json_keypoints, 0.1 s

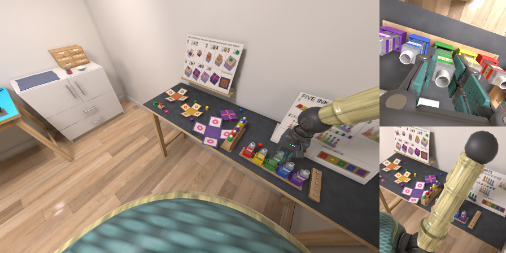R 508 -322 107, 1 0 -100, 45 89 0, 29. Camera 129 16 624, 67 14 -73, 21 -98 0
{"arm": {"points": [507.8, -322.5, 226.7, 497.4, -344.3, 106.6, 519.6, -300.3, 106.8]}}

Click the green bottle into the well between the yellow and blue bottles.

{"arm": {"points": [507.6, -322.6, 214.0, 503.8, -331.2, 93.9, 512.9, -313.4, 94.0]}}
